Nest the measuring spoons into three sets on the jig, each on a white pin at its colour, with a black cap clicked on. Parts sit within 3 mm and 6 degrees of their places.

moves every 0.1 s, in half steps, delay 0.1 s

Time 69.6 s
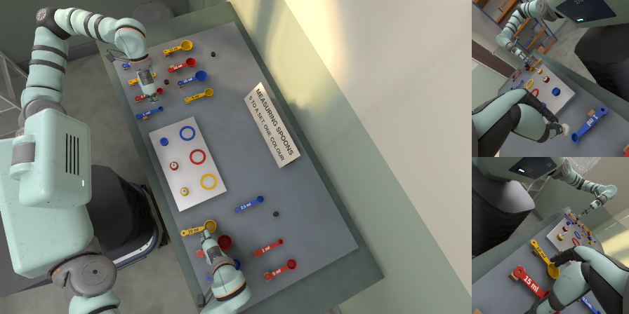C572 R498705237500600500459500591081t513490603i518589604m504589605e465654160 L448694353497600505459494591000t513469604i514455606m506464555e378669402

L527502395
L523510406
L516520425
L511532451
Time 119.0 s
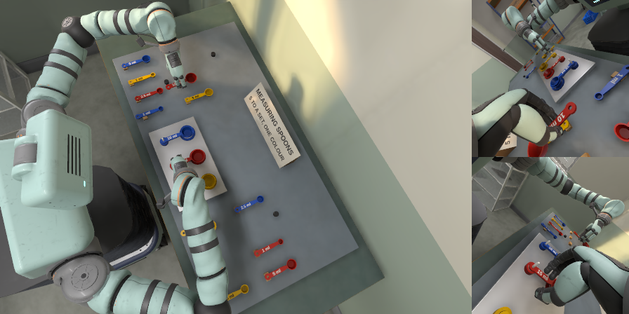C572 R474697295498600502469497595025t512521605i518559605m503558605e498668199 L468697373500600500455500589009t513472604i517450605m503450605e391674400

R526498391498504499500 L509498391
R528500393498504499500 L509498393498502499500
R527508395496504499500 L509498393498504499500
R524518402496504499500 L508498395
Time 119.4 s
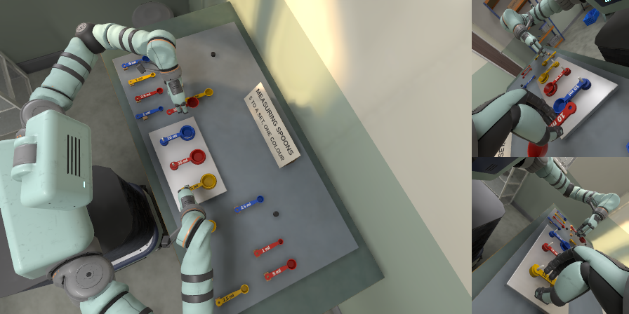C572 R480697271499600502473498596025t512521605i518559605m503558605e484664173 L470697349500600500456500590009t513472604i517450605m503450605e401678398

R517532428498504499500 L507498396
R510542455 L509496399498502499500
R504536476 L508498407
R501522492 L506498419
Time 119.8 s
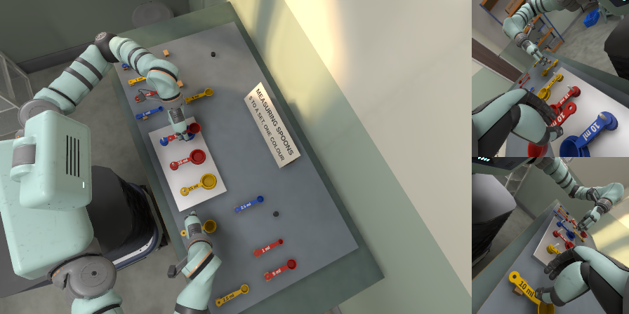C572 R485704252500600501476499597025t512521605i518559605m503558605e468656161 L472696323500600500458500591009t513472604i517450605m503450605e416680391

R498508499 L504498436
R496500501 L502502452
L500506470
L498508487
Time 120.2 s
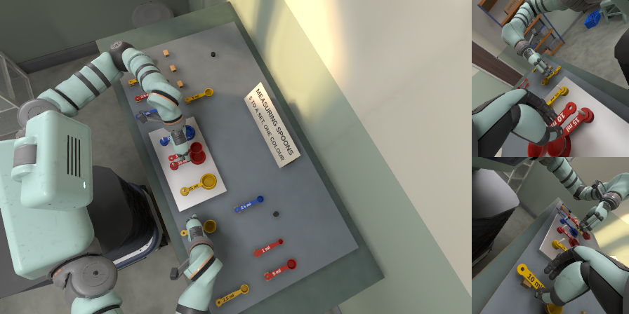C572 R485708251500600500476500597025t512521605i518559605m503558605e468656161 L474697308500600500459500591009t513472604i517450605m503450605e426680384

hold
hold
hold
hold
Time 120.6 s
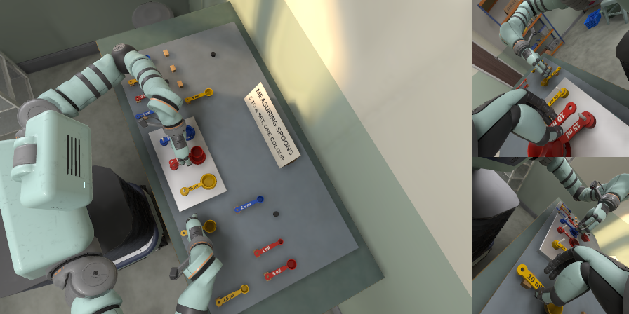C572 R485708251500600500476500597025t512521605i518559605m503558605e468656161 L474699306500600499459501591009t513472604i517450605m503450605e427681383

hold
R497498501 L497498503
L496498505
R497496501
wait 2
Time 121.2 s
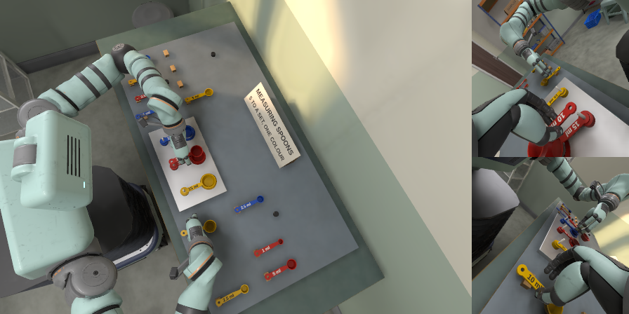C572 R485708251500600500476500597025t512521605i518559605m503558605e468657161 L474699307500600499459501591009t513472604i517450605m503450605e426681384

R497506501 L498502499
R500514500 L497508501498502499500
R500518500 L497516501497502497500
R498520499 L496524501497502497500
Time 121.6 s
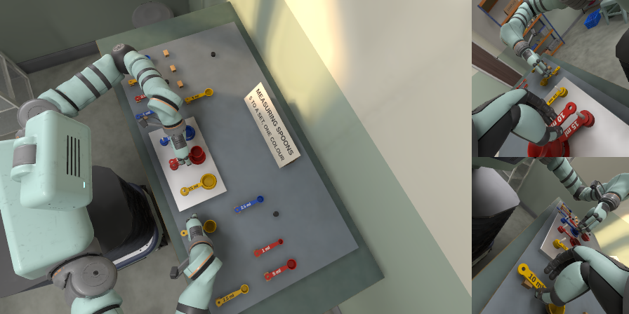C572 R485710251500600500476500597025t512521605i518559605m503558605e469657161 L474700307500600499459501591009t513472604i517450605m503450605e426682384

R498514499 L496526501499502497500
R497506501 L497526501
L497522501
R498498499 L498516499
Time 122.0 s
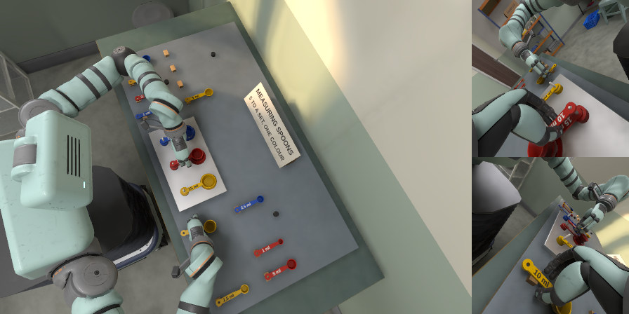C572 R486713251500600500476500597025t512521605i518559605m503558605e469658161 L474706307502600498460503592009t513472604i517450605m503450605e424686385

L498510499
L497504501
L497500501
hold
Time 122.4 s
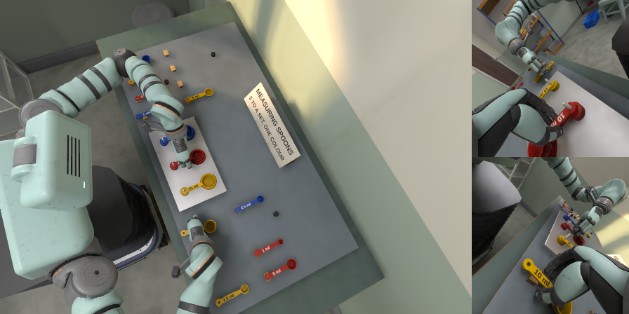C572 R486714251500600500476500597025t512521605i518559605m503558605e469658161 L474709307502600498460503592009t513472604i517450605m503450605e424688385

Lt501488496i500509497
hold
Rt500504500i500497500m501497500 Lt501491498i500507498m500504499
Rt500506500i500495500m501495500 Lt500497499i500502499m500501499
Rt500506500i500495500m500495500 Lt500501500i500499500m500499500
Rt500506500i500495500m500495500 Li500498500m500498500
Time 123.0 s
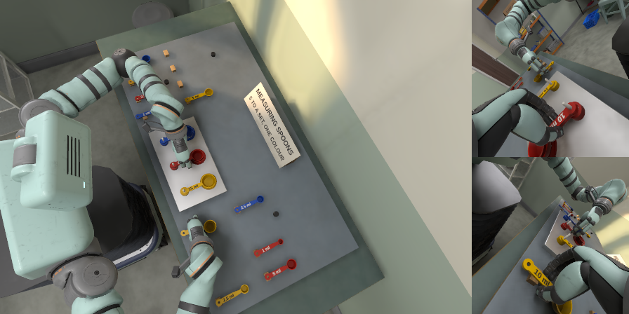C572 R486714251500600500476500597018t512524605i518555605m504554605e469658161 L474709307502600498460503592011t512473604i518450605m503449605e424688385

Rt500505500i500495500m500495500 Lt500501500i499498500m500498500
Rt500505500i500495500m500494500 Lt500502500i499498500m500497500
Rt500502499i500498499m500499499 Lt500505500i500495500m500495500
Rt501508497i500496498m500498498 Li501495500m500495500
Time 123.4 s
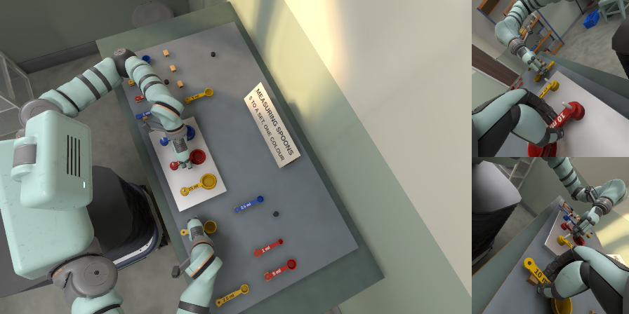C572 R486714251500600500476500597011t512527605i518551606m504551606e469658161 L474709307502600498460503592014t512474604i517447605m503447605e424688385

Rt501513495i500494497m500497497 Lt500504500
Rt502516495i500492497m500495498
Rt501514495 Li500499500
R497486501 L498486499
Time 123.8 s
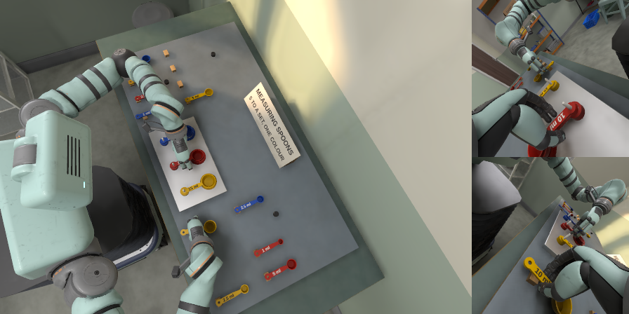C572 R486714251500600500476500597009t513529604i518551605m503551605e469658161 L474709307502600498460503592024t512479604i518442605m503442605e424688385

R497472501 L497472503
R496452505500498500500 L498456516
R496436516500496500500 L503446533
R496436541500492500500 L506456561
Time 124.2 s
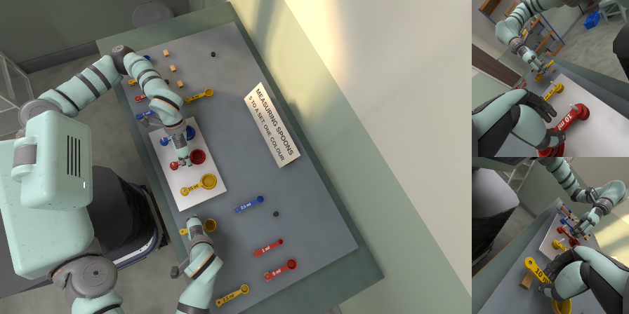C572 R485708252500600500475500597009t513529604i518551605m503551605e469657161 L474704308502600498460503592024t512479604i518442605m503442605e424685385

R496448564500488500500e577542557 L511472589
R496470583500486500500e588544580 L512486604501500503500
R494488593500484500500e585536596 L513494607
R494494587500486500500e569530593 L512498604502498501500
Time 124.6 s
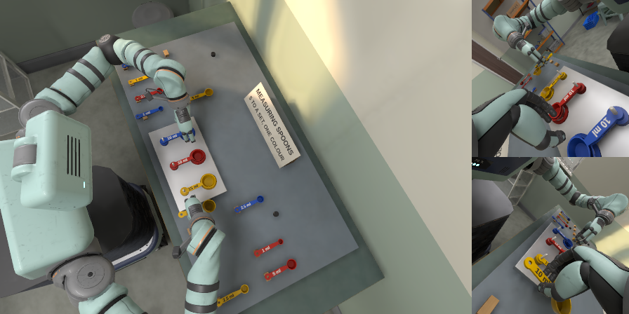C572 R485698267499600500466500594009t513529604i518551605m503551605e483664173 L477697329501600498460503592024t512479604i518442605m503442605e416681391

R494496576503488499500e551522584 L510496603
R495498560 L512496604504500501500
R496498545 L512498604
R497504526500500500500 L512510598
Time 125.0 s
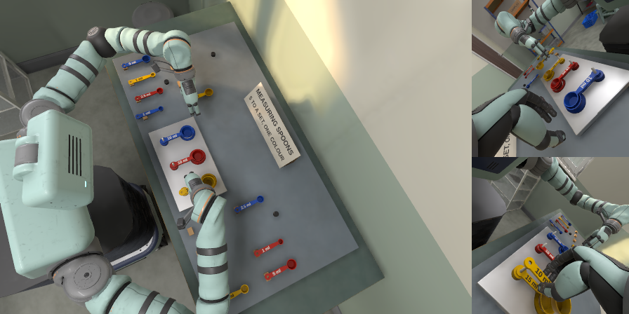C572 R484697283500600500459500591009t513529604i518551605m503551605e495669190 L480697353500600499460501592025t512479604i518442605m503442605e408678395

R498506512 L511524589502498501500
R499502504 L507536564
R498498499503500499500 L504542536
L502536513
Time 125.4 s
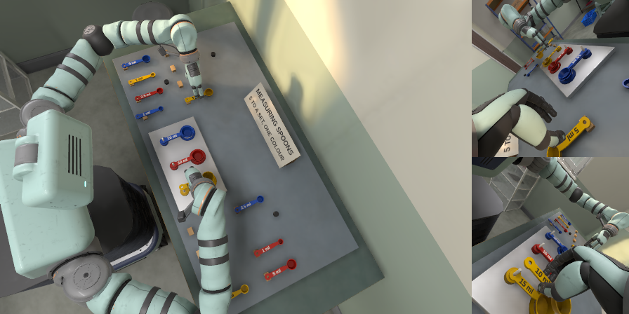C572 R484699286499600500459500591009t513529604i518551605m503551605e496670195 L482704370500600499459501591025t512479604i518442605m503442605e405677397

L499522502
L498508499
hold
L499498497
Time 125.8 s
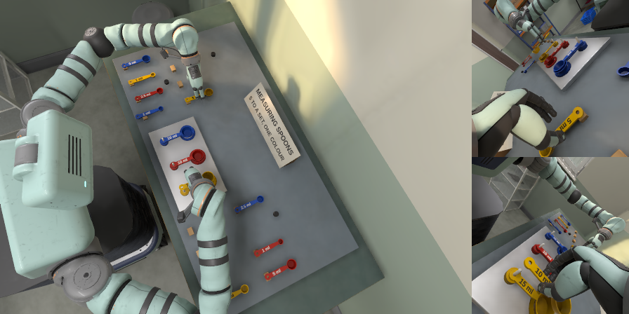C572 R484698286500600501459499591009t513529604i518551605m503551605e496670194 L482709371500600499459501591025t512479604i518442605m503442605e404680397

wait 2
R498498499
L497496497
R499498497 L498496495
R499498497
hold
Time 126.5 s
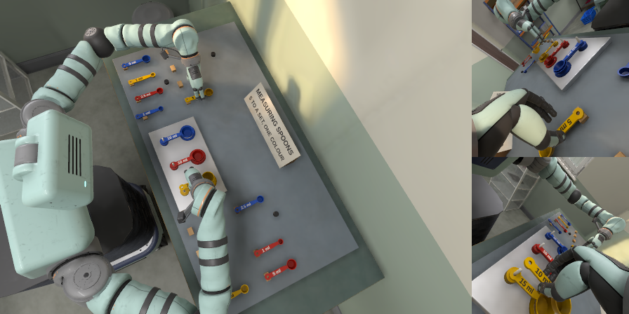C572 R484699286500600501459499591009t513529604i518551605m503551605e496670194 L482709371500600499459501591025t512479604i518442605m503442605e404680397

hold
R499502497500498500500 L498506499
R499508497501498498500t501513496i499491497m501494497 L498514499
R497516497503498497500 L498518499
R498522495506496496500 L498518499
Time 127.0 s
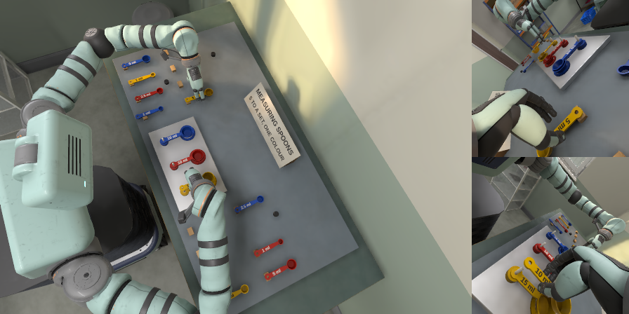C572 R484700286500600501458499591009t513529604i518551605m503551605e496670194 L482711371500600499459501591025t512479604i518442605m503442605e404681397

R499526497 L499514497
R498526499 L499508497
R498522499 L498502499
R497516497
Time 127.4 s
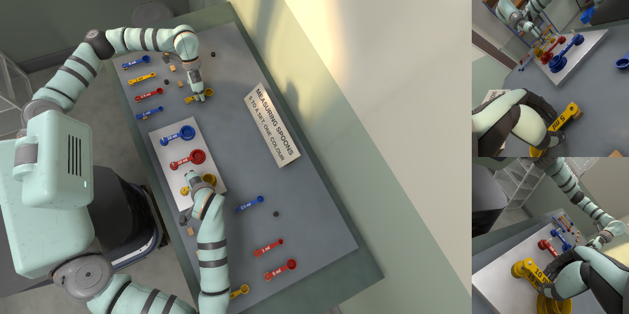C572 R484706286502600503457498590009t513529605i518550605m504550605e496674192 L482714371500600499459501591025t512479604i518442605m503442605e404682397

R497510497
R498506499
hold
hold
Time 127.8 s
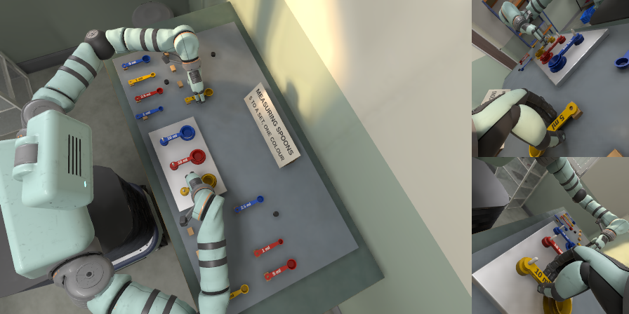C572 R484709285502600503457498590009t513529605i518550605m504550605e496675192 L482714371500600499459501591025t512479604i518442605m503442605e404683397

Rt501511497i499494499m500496499 Lt501498500i500503500m500503500
Rt500504499i500498500m500499500 Lt501495500i500505500m500505500
Rt500499500i500501500m500501500 Li500505500
Rt500499500 Lt500496500i500505500m500505500
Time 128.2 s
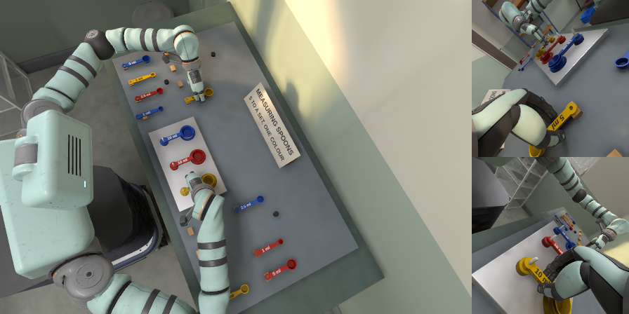C572 R484709285502600503457498590010t513528605i518551605m504551605e496675192 L482714371500600499459501591022t513478604i518443605m503443605e404683397

Rt500498500i500502500m500502500 Lt500497500i500505500m500505500
Rt500498500i500502500m500503500 Lt500497500i500505500m500505500
Rt500493500i500506500m500506500 Lt500501500i500506500m500505500
Rt500494500 Lt500497499i500502499m500501499
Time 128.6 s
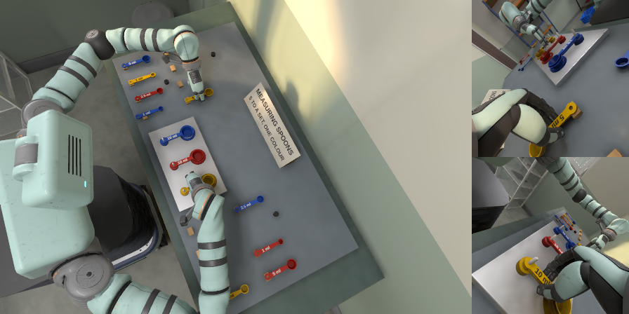C572 R484709285502600503457498590014t512526605i518553605m504553605e496675192 L482714371500600499459501591012t513474605i518450606m503450605e404683397

Lt501491498i500504498m501501499
Lt501485495i500506497m501502498
R498494499m499501500 L496494499i499507497
R498484499 L496484499t501487496i499509497m500505498
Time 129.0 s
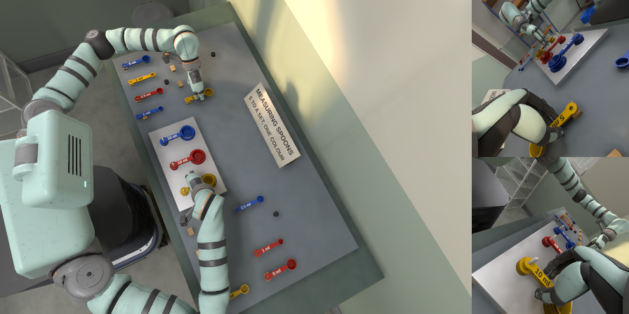C572 R484709285502600503457498590025t512520605i518558605m504558605e496675192 L482714371500600499459501591010t513473604i518451605m504450605e404683397

R499470496 L499470497
R512454485 L499448491
R525446471 L499430480
R546458449 L497432454
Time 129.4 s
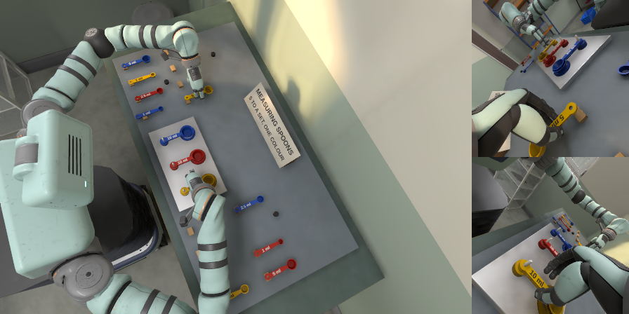C572 R486703284502600503457498590026t512520605i518558605m503558605e495672191 L482708370500600499459501591009t513473604i517451605m503451605e404680397

R565474432 L498444429
R576488423 L500466406
R580496420497502501500 L501486396500500500500
R578498420 L501496392
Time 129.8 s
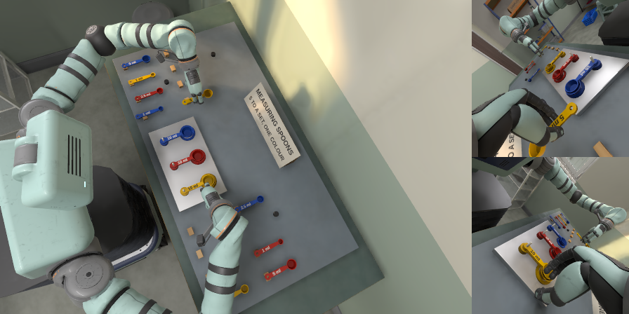C572 R499697271502600504457497590026t512520605i518558605m503559605e490668181 L482697356500600500459500591009t513473604i517451605m503451605e409676395

R575498421 L499498391
R575498421496500499500 L499498391
R577498421496502501500 L498496393
R578498420 L500498394
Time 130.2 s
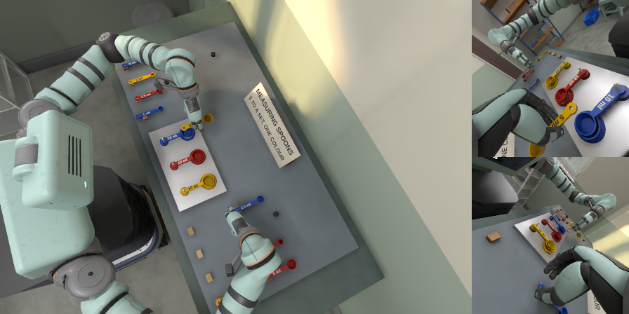C572 R516697253501600503457498590026t512520605i518558605m503559605e485667175 L483697332500600500459500591009t513473604i517451605m503451605e418678390

R577498421 L500498394
R577500421496500499500 L498496393
R574502423496502501500 L499498396498500499500
R573510426 L498498406
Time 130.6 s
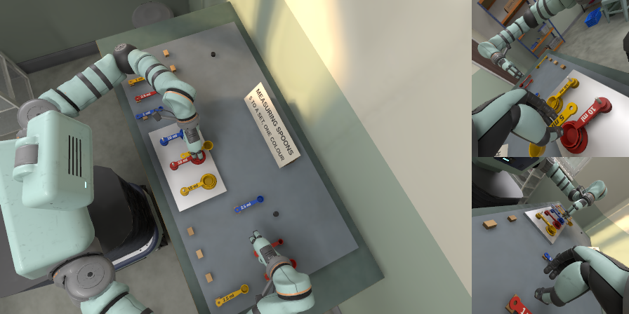C572 R534697236500600502458498591026t512520605i518558605m503559605e486666176 L484697308500600500459499591009t513473604i517451605m503451605e430678380

R567520433496500499500 L497498418
R547534451 L498498434
R528544470 L499502451
R511538487 L497506471
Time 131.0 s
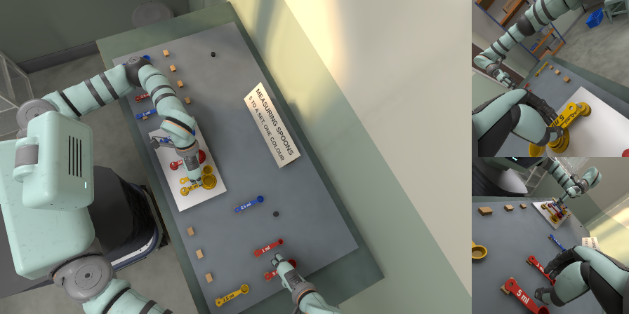C572 R549702221499600501459498591026t512520605i518558605m503559605e491668184 L484697289500600500459500591009t513473604i517451605m503451605e440678369

R501524496 L498506489
R497510501 L497504497
hold
hold
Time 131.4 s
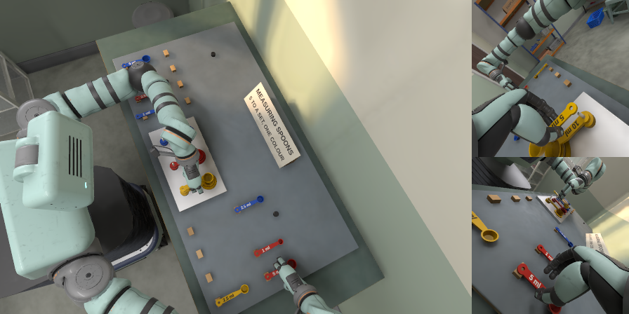C572 R551709219500600500459500591026t512520605i518558605m503559605e492670185 L484699285500600500459500591009t513473604i517451605m503451605e441679366

hold
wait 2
R492496504 L497496503
hold
hold
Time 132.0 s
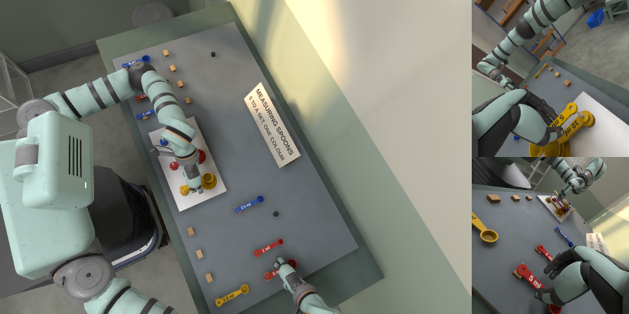C572 R550709220500600500459500591026t512520605i518558605m503559605e492670184 L484699285500600500459500591009t513473604i517451605m503451605e441679366

hold
R496504501 L497504501
R495512502 L497512501498500499500
R495518502 L496520501496502499500
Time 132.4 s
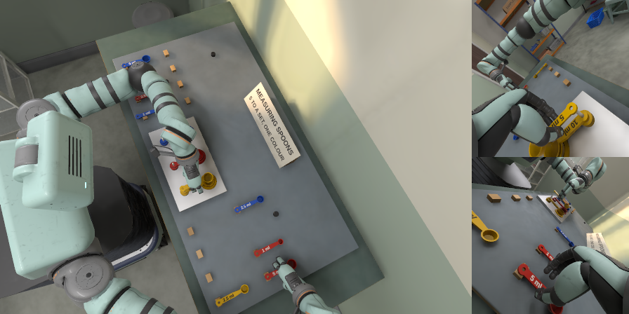C572 R550709220500600500459500591026t512520605i518558605m503559605e492670184 L484699285500600500459500591009t513473604i517451605m503451605e441680367

R496518501 L496528501496502499500
R496514501 L498528499
R497506501 L498522499
R496500501 L497514501
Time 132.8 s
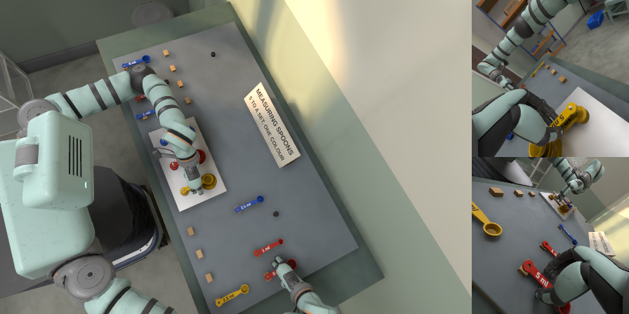C572 R550714220500600500459500591026t512520605i518558605m503559605e492672184 L484706285500600497460502592009t513473604i517451605m503451605e440685367

L497508501
hold
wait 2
Rt500506500i500495500m500495500 L497498501t501493498i500504498m500502499
Lt499500500i500501500m500501500
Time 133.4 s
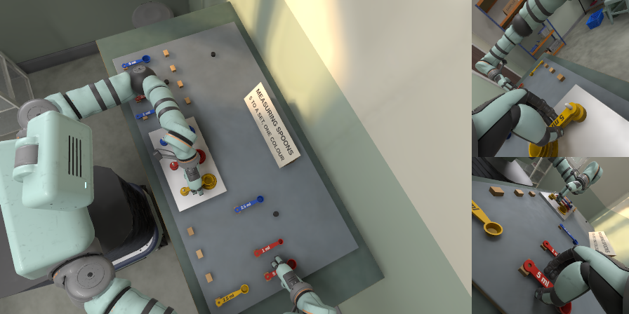C572 R550714220500600500459500591026t512520605i518558605m503559605e492673184 L484708285500600497460503592009t513473604i517451605m503451605e440686368

Rt500506500i500495500m500495500 Lt500501500i500499500m500499500
Rt500506500i500495500m500495500 Lt500502500i500498500m500498500
Rt500506500i500495500m500495500 Lt500502500i500498500m500497500
Rt500506500i500495500m500495500 Lt500502500i500497500m500497500
